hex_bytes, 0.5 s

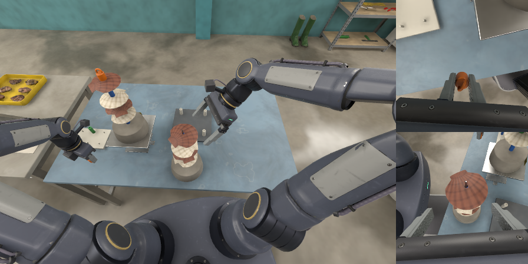R 13 455 326, -59 79 -19, -31 0 95, 110. L -457 652 304, -1 100 0, 93 1 -36, 23. Base. Camera 770, 0 83 56, 100 0 0

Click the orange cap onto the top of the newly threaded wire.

45162F5C653580AB890009AAC9F466800800800E1C800800800
